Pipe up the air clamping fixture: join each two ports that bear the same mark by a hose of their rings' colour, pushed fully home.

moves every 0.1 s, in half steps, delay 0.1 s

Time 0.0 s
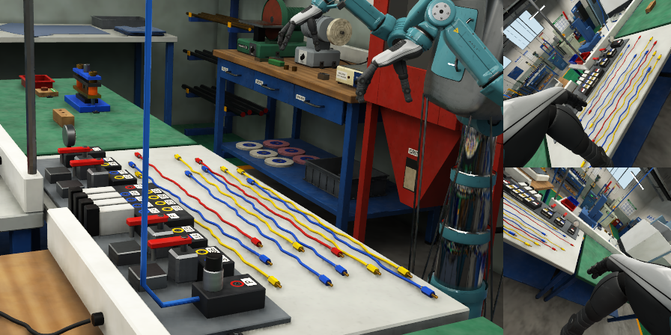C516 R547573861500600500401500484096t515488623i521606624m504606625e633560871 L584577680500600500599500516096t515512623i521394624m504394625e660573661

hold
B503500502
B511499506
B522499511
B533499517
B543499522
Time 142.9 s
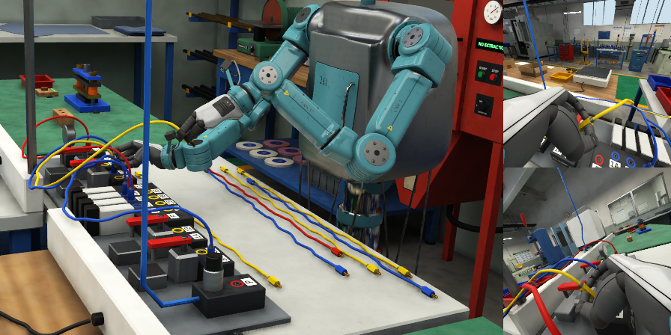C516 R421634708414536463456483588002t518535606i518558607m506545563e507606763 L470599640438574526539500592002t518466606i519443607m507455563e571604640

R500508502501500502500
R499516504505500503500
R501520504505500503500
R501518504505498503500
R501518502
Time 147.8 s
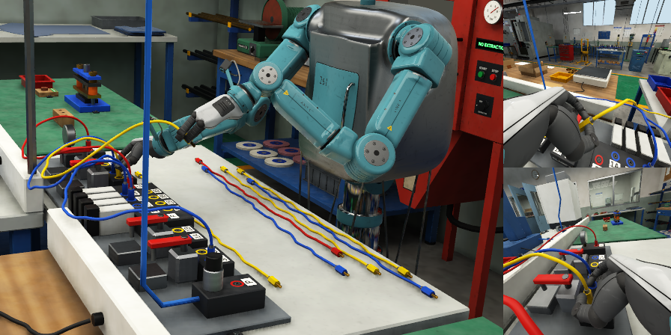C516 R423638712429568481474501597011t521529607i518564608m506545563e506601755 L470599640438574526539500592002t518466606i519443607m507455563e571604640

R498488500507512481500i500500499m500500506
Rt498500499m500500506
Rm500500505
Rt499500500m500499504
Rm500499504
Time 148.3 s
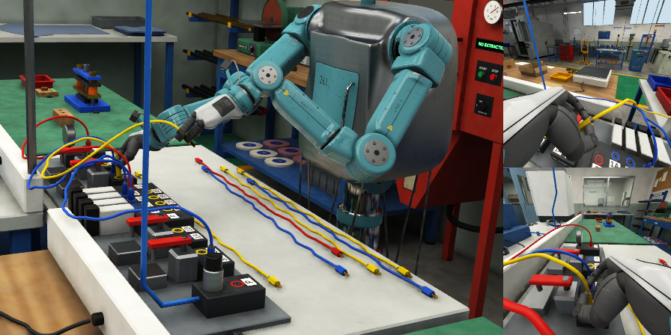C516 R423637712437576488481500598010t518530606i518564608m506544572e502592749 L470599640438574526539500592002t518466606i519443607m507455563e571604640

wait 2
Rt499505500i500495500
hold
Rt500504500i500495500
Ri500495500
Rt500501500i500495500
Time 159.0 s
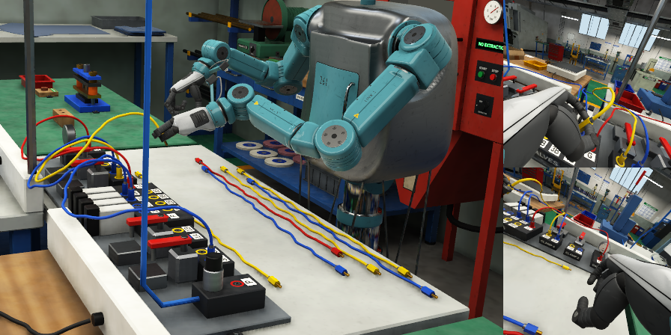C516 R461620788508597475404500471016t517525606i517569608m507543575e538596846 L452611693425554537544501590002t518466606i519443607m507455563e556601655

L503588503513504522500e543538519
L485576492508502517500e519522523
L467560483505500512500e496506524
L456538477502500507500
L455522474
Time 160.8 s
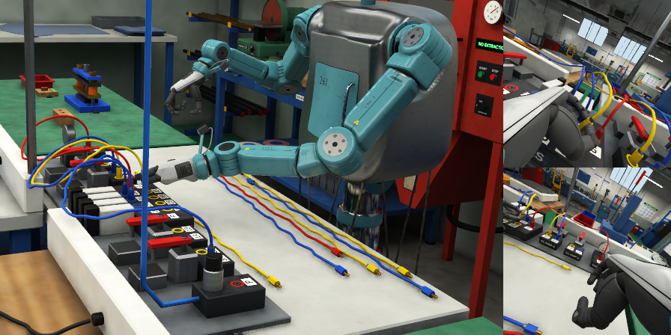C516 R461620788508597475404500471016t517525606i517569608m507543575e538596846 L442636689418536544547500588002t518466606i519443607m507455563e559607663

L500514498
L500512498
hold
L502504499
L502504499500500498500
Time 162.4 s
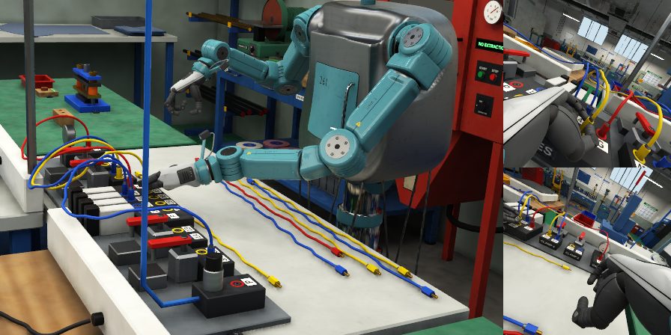C516 R461620788508597475404500471016t517525606i517569608m507543575e538596846 L444639687418537544547500588003t518466606i519442607m507455563e560608662

hold
L503502497t499497498i500504498
hold
Lm500500501
hold
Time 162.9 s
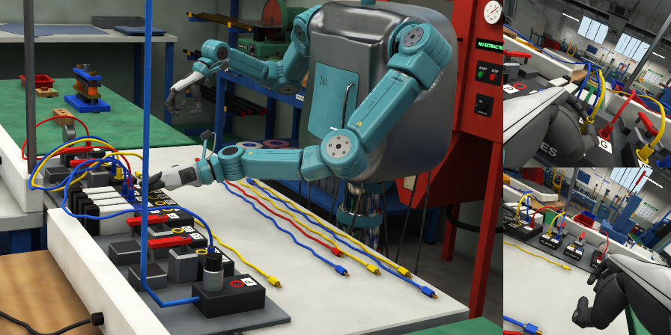C516 R461620788508597475404500471016t517525606i517569608m507543575e538596846 L445639686419539544547500588003t519466606i518442608m507455563e561607660

hold
L502504500t499493496i501507496m500501501
Lt500487493i503513492
L502508500t501483491i504516490
L502512500m500500499
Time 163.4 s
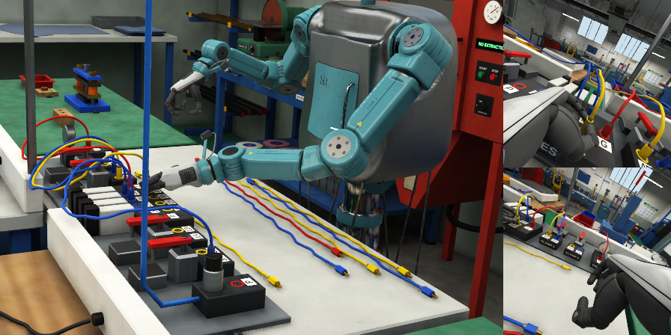C516 R461620788508597475404500471016t517525606i517569608m507543575e538596846 L445639686419539544547500588002t519466606i518442608m507455564e561607660

L502516500t501483490i504517490m500499499
L504518501t500483490
L503516503m500500499
L504516501
hold
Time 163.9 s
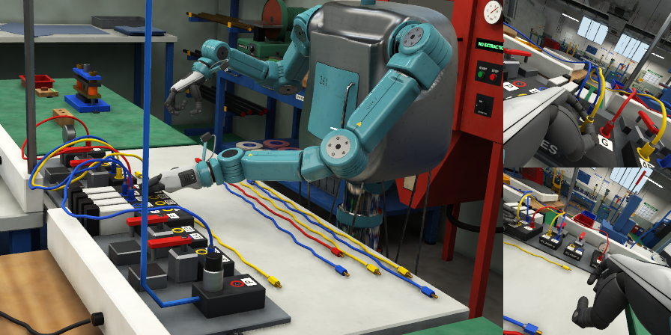C516 R461620788508597475404500471016t517525606i517569608m507543575e538596846 L445640687419538544547500588001t519465606i518442608m507455563e560608662

hold
hold
hold
L502506500t500489494i503512493
L500500500499498496500t500497499i501503499
L498492500495498488500t500501500i499499500
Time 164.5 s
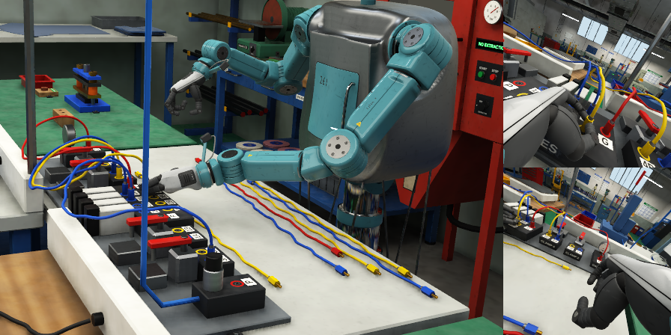C516 R461620788508597475404500471016t517525606i517569608m507543575e538596846 L445641687419539544547500588001t519465606i520443608m507455563e560608662

L497486497489500479500t499501500i495498500
L496484499484500473500t500502500i498498499
L498484501485500471500t500503500i499498500
L500484502485500471500t501505501i499496499
L500486500485502469500t500503500i499497500e467466492
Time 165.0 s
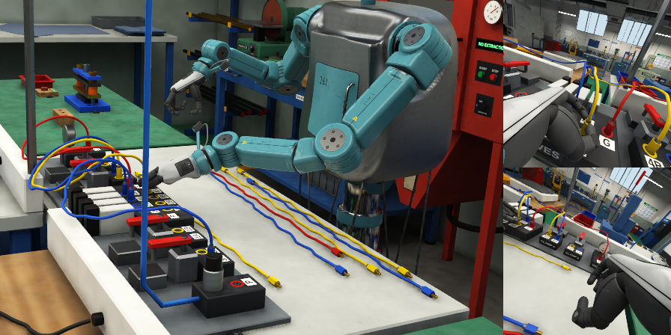C516 R461620788508597475404500471016t517525606i517569608m507543575e538596846 L445639686426554539546500589005t519467606i519440608m507455563e556604659

L498488500485500469500t499501500i499497500m500501505
L498488501486500474500m500501506
L500492502490500483500i500499500m500500506
Lm500500506
Lm500500505
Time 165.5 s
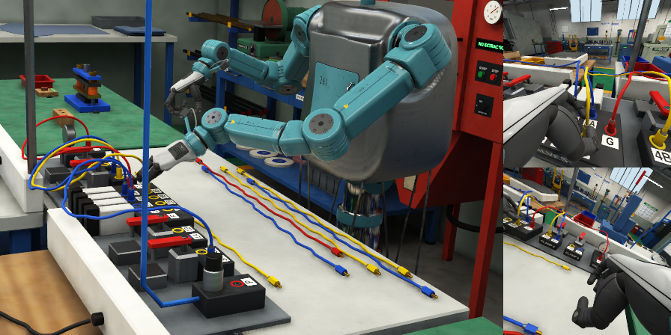C516 R461620788508597475404500471016t517525606i517569608m507543575e538596846 L445637686443576530547500588009t518470606i518436608m507456568e549596660

hold
Lm500500502
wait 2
Lt500495500i501505500
L500498502
Li501505500
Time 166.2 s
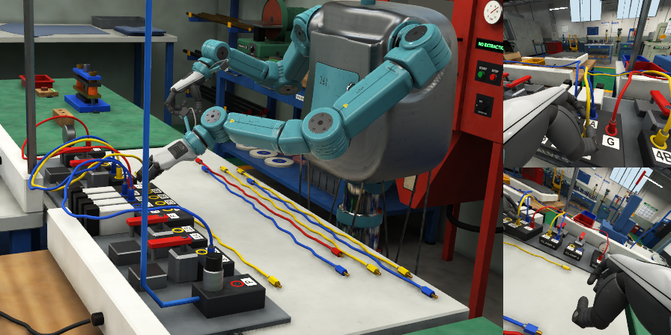C516 R461620788508597475404500471016t517525606i517569608m507543575e538596846 L445637686443577530547500588008t518470606i518437608m507457574e549596660

L498500500i500505500
Li500505500
L500500500t499498500i500505500
Lt500497500i501505500
Lt500497500i501506499
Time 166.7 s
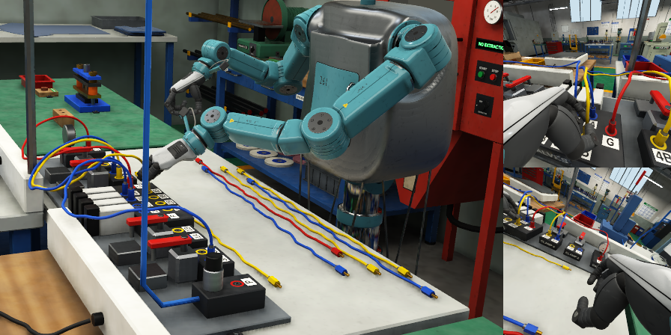C516 R461620788508597475404500471016t517525606i517569608m507543575e538596846 L445637686443577530547500588000t518465606i519444608m507457574e549596660

Lt500496500i500501499
L502502499t500500499i500502498
L502504499t501490494i502512493m500500499
L502508499t503481487i505520485m500500497
L502514499t503475481i506525479
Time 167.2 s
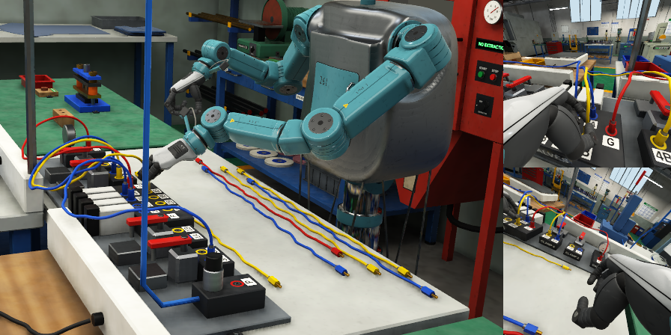C516 R461620788508597475404500471016t517525606i517569608m507543575e538596846 L445636686443577530547500588000t518464607i519445609m507456574e549596660

L502520499m500500497
L502526499500500498500t503476483i506524481m500500497
L503530497t503478486i505522484m500500497
L503532495t502481489i504520487m500500497
R498500500 L503532495t502483491i504518489m500500497
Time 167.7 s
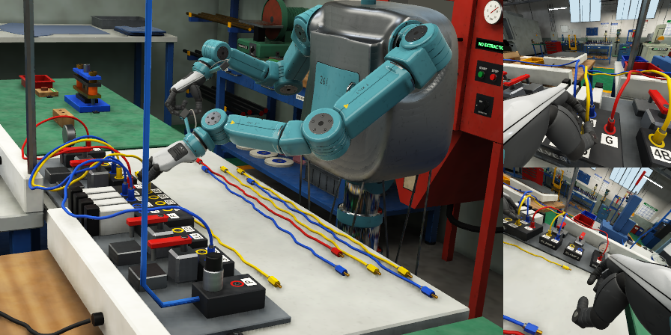C516 R461620789507597475404500471016t517525606i517569608m507543575e538596846 L445638687443576531547500588000t519463604i519447607m507456569e549597661

L505530497t501486493i503515491m500500497
L505530497t501486494i503515492m500499498
Lt501485494
Li503516492
Lt501484493i503516491m500500501
hold
Lt501483492i503517490
L505524497
L502516499t501482492i503518490m500500499
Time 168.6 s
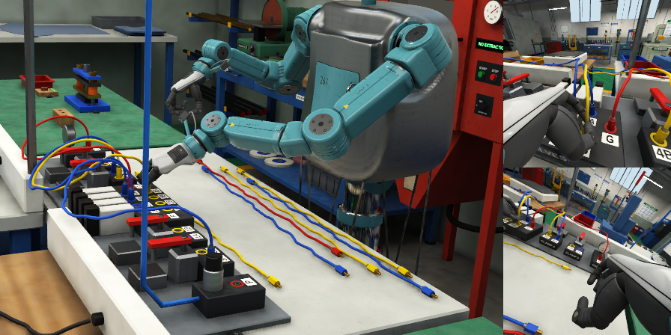C516 R461620789507597475404500471016t517525606i517569608m507543575e538596846 L445639687442576531547500588000t519463604i520447606m507456566e549597661

L502508499t501482491i503518489
L500500500t502481490i504519488
L498498501
Lt502480489i504520487
Lt502482491i504517489
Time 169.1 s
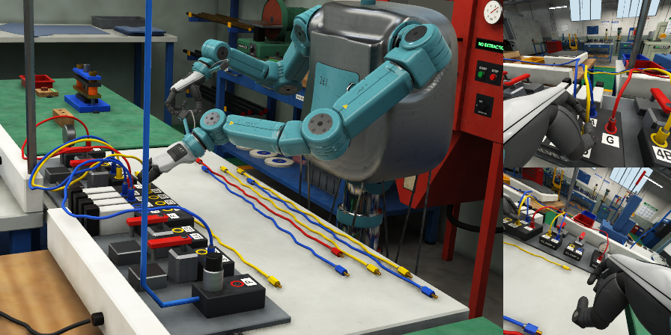C516 R461620788508597475404500471016t517525606i517569608m507543575e538596846 L445638686444577530547499588000t519463605i519447607m507456565e549597661

Lt501485492i503515490
L500502502t501487494i503513492m500500501
Lt500489496i502511494
Lt500489495i502512493m500500502
hold
Lt500493497i501506496m500501503
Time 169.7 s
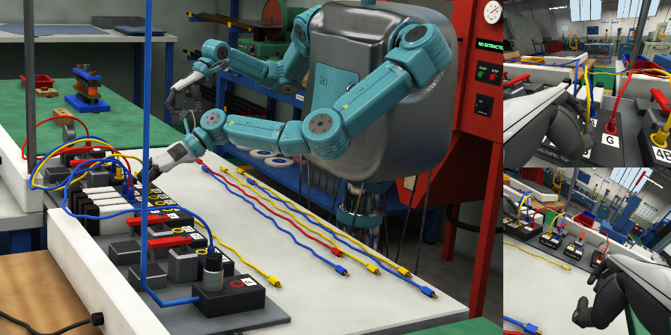C516 R461620788507597475404500471016t517525606i517569608m507543575e538596846 L445638686443577530547500588000t519464605i520447608m507456566e549597661

Lt499503500i499494499m499501505
Lt498509501i498486500m499500506
Lt499510502i498484501m500500505
Lt499509502i498489500m500500502
Lt500504500i499496500m500500501
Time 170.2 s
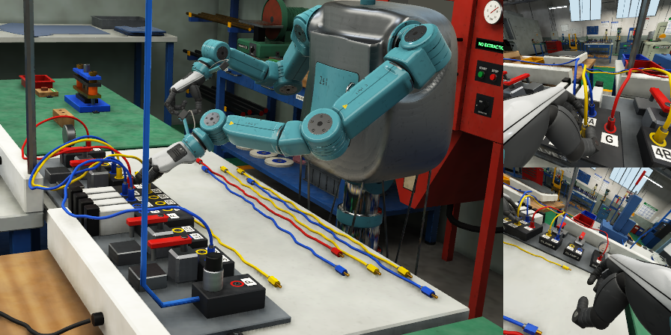C516 R461620788508597475404500471016t517525606i517569608m507543575e538596846 L445638687443577531547500588010t517471606i518435608m506456573e549597661

Li499500500
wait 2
L500498498
L510490494
L519480488e512500470
R502502500 L527472484e516498461
R502504499 L530464481
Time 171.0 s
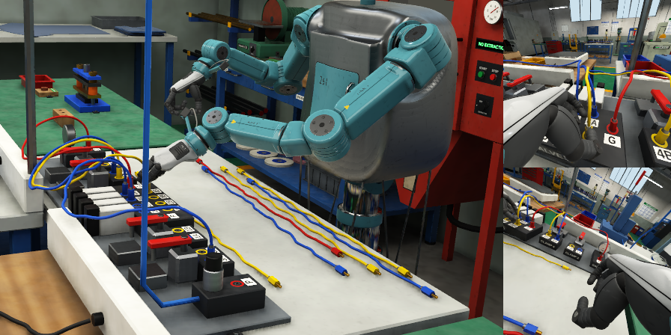C516 R461620788508597475404500471016t517525606i517569608m507543575e538596846 L447636686443577530547500588016t517475606i517431608m506456574e550597658

R504508499502498500500 L533454477
R508514500504498501500 L537444474
R513520499506496501500 L540432473
R515524498508496502500 L544426472e519484449
R515526498507496504500 L554436464499504496500e527480441
